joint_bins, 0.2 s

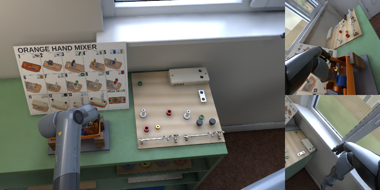R joints 24 90 27 107 -89 104 -157, 421 -331 405, 0 0 -100, 100 0 0, 96, tips 17 -13 122, 29 106 123, 6 107 125, -18 107 121. L joints 26 79 -21 97 113 -61 -69, 585 352 103, 29 -3 -96, -24 97 -10, 8, tips 16 -29 123, 25 -64 125, 6 -44 68, -13 -41 60. Torso joints 604. Camera 104 381 1011, 48 -24 -84, -41 -91 4

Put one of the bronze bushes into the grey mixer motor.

128 128 128 128 128 128 128 255 128 128 128 128 128 128 128 128 128 128 128 128 128 128 128 128 128 128 128 27 128 128 128 128 128 128 128 128 129 128 128 129 128
